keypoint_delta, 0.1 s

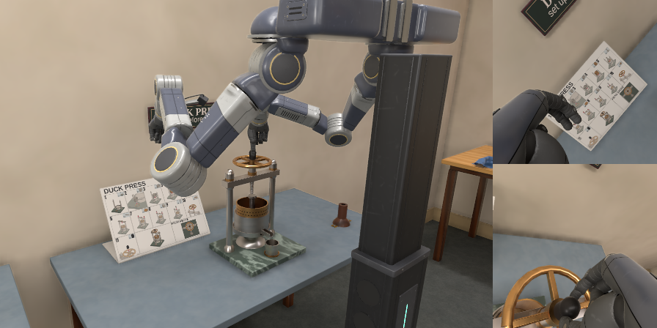R 31 344 1335, -1 100 0, 0 0 100, 12, tips 15 28 124, 15 65 125, 7 45 63, -10 43 56, -22 41 51. L -233 293 1112, -1 100 1, 36 1 -93, 54, tips 15 -12 124, 24 -82 125, 6 -81 125, -10 -40 66, -21 -39 59. Base. Camera 740, 1 28 96, 100 -2 0

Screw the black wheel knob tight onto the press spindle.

R499500499502499496499499505t499498500i500502500m500500500r500500500l500500500 L500500500498500504501500495t500501500i500500500m500499500r500500499l500500500 B500500500
